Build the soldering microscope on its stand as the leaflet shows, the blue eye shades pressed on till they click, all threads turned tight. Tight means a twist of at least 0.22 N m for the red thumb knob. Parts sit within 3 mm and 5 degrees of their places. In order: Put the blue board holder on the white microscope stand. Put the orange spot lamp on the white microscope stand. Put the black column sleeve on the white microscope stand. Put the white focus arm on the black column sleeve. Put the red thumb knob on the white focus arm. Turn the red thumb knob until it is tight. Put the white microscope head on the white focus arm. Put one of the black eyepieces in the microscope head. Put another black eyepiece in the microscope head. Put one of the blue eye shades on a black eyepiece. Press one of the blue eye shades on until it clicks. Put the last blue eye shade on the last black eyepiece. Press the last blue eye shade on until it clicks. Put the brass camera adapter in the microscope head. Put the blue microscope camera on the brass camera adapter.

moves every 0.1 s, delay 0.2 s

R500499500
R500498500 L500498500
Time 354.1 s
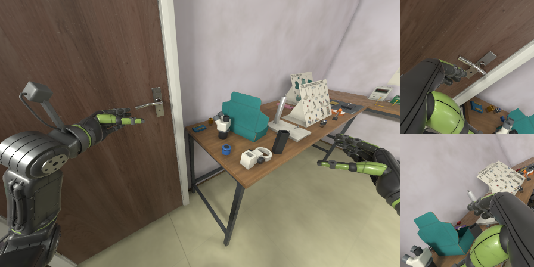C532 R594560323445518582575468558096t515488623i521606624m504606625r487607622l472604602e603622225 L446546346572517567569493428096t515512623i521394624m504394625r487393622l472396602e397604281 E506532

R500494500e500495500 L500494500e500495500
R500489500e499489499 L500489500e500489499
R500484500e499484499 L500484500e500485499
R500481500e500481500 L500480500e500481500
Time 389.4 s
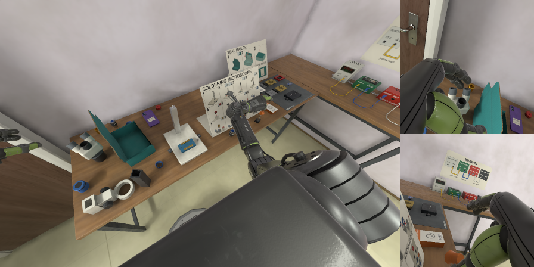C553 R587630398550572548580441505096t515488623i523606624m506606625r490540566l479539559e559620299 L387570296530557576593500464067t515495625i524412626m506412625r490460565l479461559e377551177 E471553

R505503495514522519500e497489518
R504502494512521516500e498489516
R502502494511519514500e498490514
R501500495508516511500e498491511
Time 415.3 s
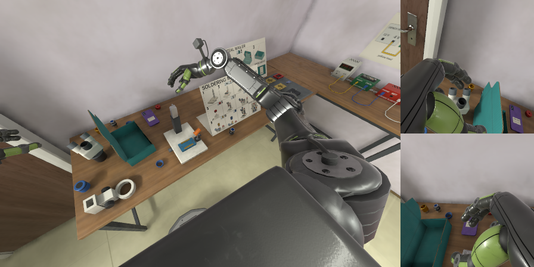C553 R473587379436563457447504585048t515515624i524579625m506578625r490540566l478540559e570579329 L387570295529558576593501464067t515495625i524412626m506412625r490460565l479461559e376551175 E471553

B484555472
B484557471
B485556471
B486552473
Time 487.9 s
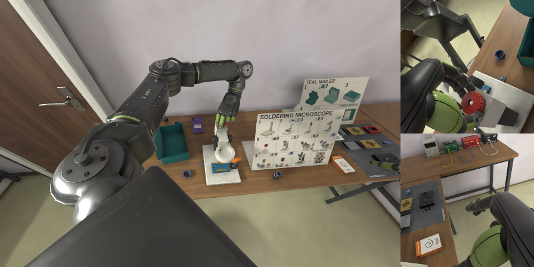C550 R656600293533574559588500452096t515489623i523603625m507605625r490540566l479539559e601604213 L525609358501600500547500588029t517475624i524431626m506432626r490457556l478458551e474552349 E543550

hold
L499499500t493488497
hold
Lt495492498i500506499m501504499
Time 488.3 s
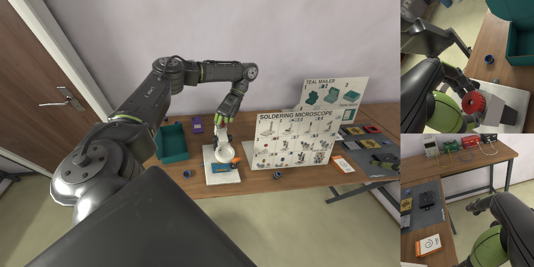C550 R656600293532574559588500452096t515489623i523603625m507605625r490540566l479539559e601604213 L525609358502600500563499578029t517475624i523430626m506432626r490457556l478458551e476550348 E543550

L499499500501500501500t499498500i500502500m500501500
Lt500502500i500499500m500499500
L499499500500499501500t500504500i500497500m500497500
L498500500500497500500t500507500i500494500m500493500r500500501l500500501
L498500499501495500500t499506500i500493499m500491499r500502504l501502503
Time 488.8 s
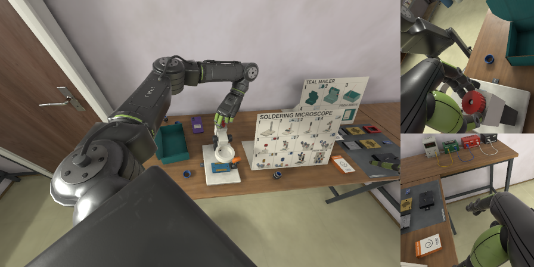C550 R656600293532574559588500452096t515489623i523603625m507605625r490540566l479539559e601604213 L525609358501600500562499578032t517476625i524429626m505431626r490457556l478458551e476550348 E543550

Re500500500 L498499499501488500500i500496499m501494499r500501503l500501503e497499500
L499498499500469500500t498501500i500500499m501498500r500501506l501502505
L499498499500452500500i500501500r500501505
Re500500500 L499499498499446499500m500501500r500500503l501501504e462503502
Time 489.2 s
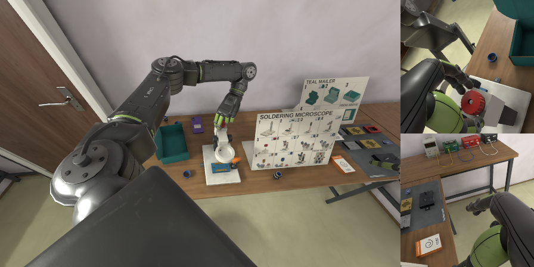C550 R656600293533574559588500452096t515489623i523603625m507605625r490540566l479539559e601604213 L525609358501600500554499584046t516483625i524422625m506422625r490459559l478460554e475550348 E543550

L498499498499445499500r500500502
L499498499500446499500r500500502
L499499498500445500500l500500501e451499493
L500499498500445499500
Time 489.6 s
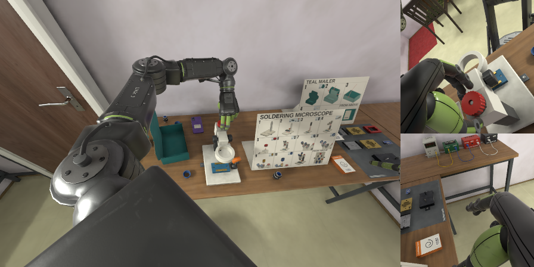C550 R656600293532574559588500452096t515489623i523603625m507605625r490540566l479539559e601604212 L525609358501600500479500598045t515483625i524423625m506423625r490459564l479461559e459551349 E543550

L500498498500447499500
Re501500501 L500498498500453499500e465493488
L500499498500458499500
L500499498500461499500
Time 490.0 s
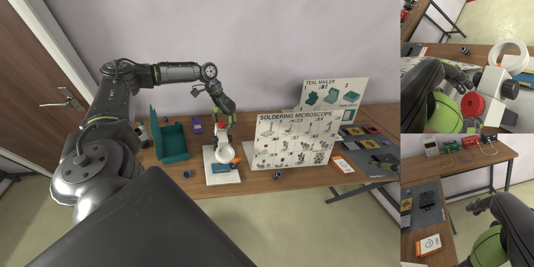C550 R656601293533574559588500452096t515489623i523603625m507605625r490540566l479539559e601604212 L525610359500600501419499559045t515483625i524423625m506423625r490459565l479461559e438551345 E543550

L500499498500464499500e486494493
L500498498500466500500
L500498498500466500500
L500498499500465500500e503504502
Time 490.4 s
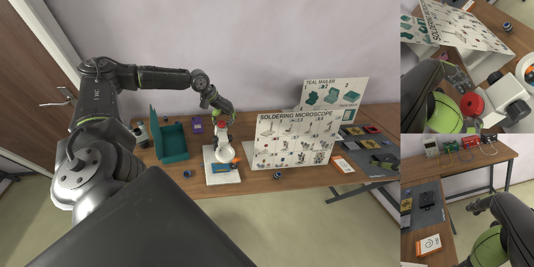C550 R656600293533574559588500452096t515489623i523603625m507605625r490540566l479539559e602604213 L525609359501600500400501493045t515483625i524423625m506423625r490459565l478461560e429547341 E543550

Re497500502 L500499499500464500500e507510504
L501499499500472499500
L501499499501487499500
L500498499
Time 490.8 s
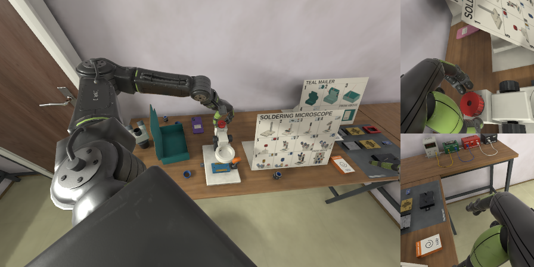C550 R657600293533574559588500452096t515489623i523603625m507605625r490540566l479539559e601604213 L525609358500600500417500444045t515483625i524423625m506423625r490459565l478461560e429549342 E543550

L499499499
hold
hold
L500499499499479500500t500495500i500506500m500506500e513509506
L500499499499457500500i500510500m500510500
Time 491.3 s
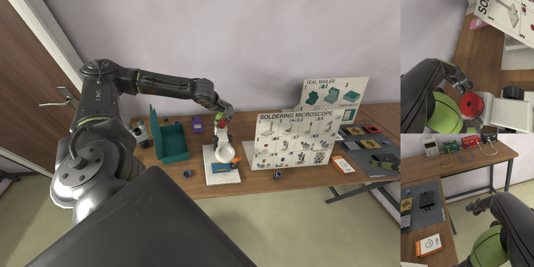C550 R656600293533574559588500452096t515489623i523603625m507605625r490540566l479539559e601604213 L525609358501600501424501435045t515483625i524423625m506423625r490459565l478461560e430550342 E543550

L500499498500450500500t500495500i500505500m500505500
L501497499501452500500t500495500i500505500m500505500
L500499499501468500500i499500500m500500499
L500499498501486501500t501495499i500503500m500503499
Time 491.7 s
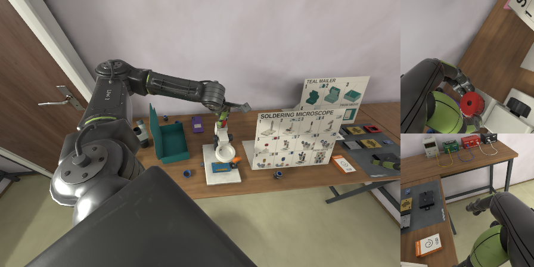C550 R656599293533574559588500452096t515489623i523603625m507605625r490540566l479539559e602604213 L525608358501600499466500406034t515479625i524430626m506430626r490459565l478461560e440551346 E543550

L499499498500497501500t502484496i499507498m500509497r500500498l500499498
L499499499500502500500t503474492i499513496m499514495r500500497l501500497
L499499499500505500500i498513496m499515495l501499497
L499498499500509500500m499515495r500500497l501499497
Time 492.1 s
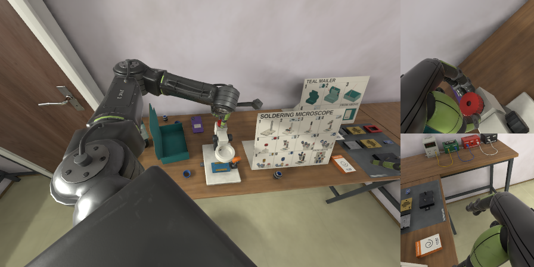C550 R656599293532574559588500452096t515489623i523603625m507605625r490540566l479539559e601604213 L525608358501600500494500400030t515476624i524432626m507430625r490459565l478461559e448552348 E543550

L500498499500518500500t502477493r500500497
L500498499500527500500t501478493i499512497m500513496l500500498e476497494
L500498498501521500500t498479494i499511498m500510497r500499497l500500498
Lt494481494i500511497m500508497l500500498
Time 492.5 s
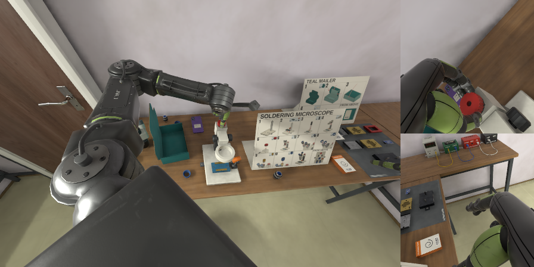C550 R656599293532574559588500452096t515489623i523603625m507605625r490540566l479539559e601604213 L525608358501600500478500402028t518476624i523432625m506432625r490459561l479460555e443552347 E543550

Lt492483495i500510497r500499497l500499498
Lt491485496i500509498m501506498l500499498
L501498498500502500500t490486496r500499498
L500498498500511500500i499508498l500499499
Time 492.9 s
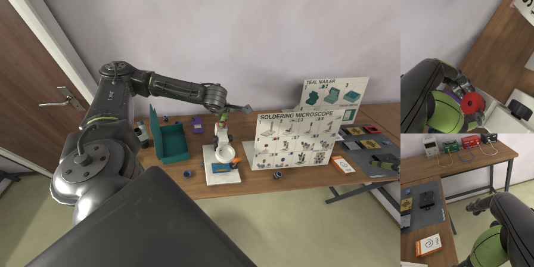C550 R656600293533574559588500452096t515489623i523603625m507605625r490540566l479539559e601604213 L525609358501600501461501408028t521476624i523432625m505433625r490458558l478459553e439552346 E543550

L500499498500522500500r500499499
L499499499500527500500t491487497i499506499
L499499499500527500500
L499499499500518499500t490487496
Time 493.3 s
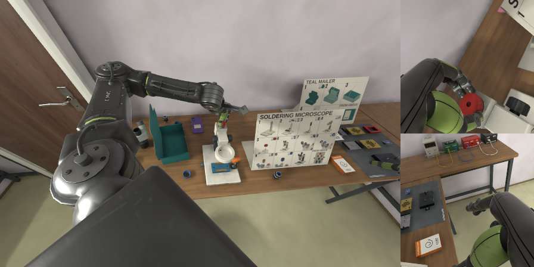C550 R656600293532574559588500452096t515489623i523603625m507605625r490540566l479539559e601604213 L525609358500600501447501415028t519476624i524433625m506432625r490457556l478458551e435552344 E543550

Lt490488497
L498499501t491490497i500503499m501506498
Lt492491498i500502499
L497499501500501501500t492493498i500501499m500505498
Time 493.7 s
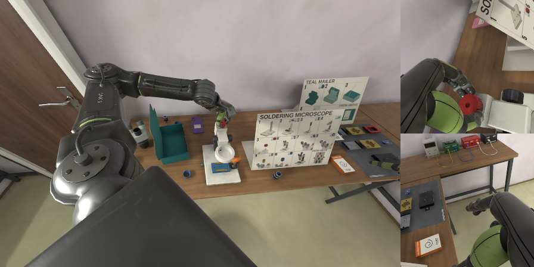C550 R656600293532574559588500452096t515489623i523603625m507605625r490540566l479539559e601604213 L525609358502600501427502432027t519475624i523435625m506431626r490457556l478458551e430553342 E543550

L497499501500511501500
L498499501500520501500t492491498m500507498
L497499502500515500500t490488497i500504500m500508498
L497499502500506500500t489486496i500504499m500509497
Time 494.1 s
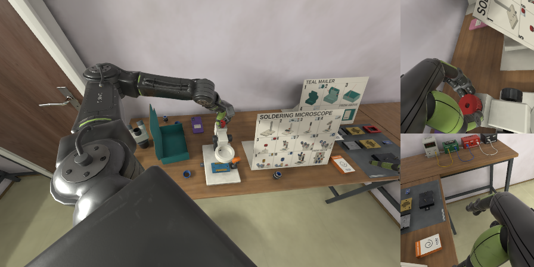C550 R656600293532574559588500452096t515489623i523603625m507605625r490540566l479539559e601604213 L525609358501600500425501434028t519475624i524434625m506431626r490457556l478458551e429552342 E543550

Lt489487496
Lt490490497i500501500m501507498
R499498500t500501501i501501500m500499500 Lt493493498m500505498
R499491499 L497499502500497500500t497497499m500502499
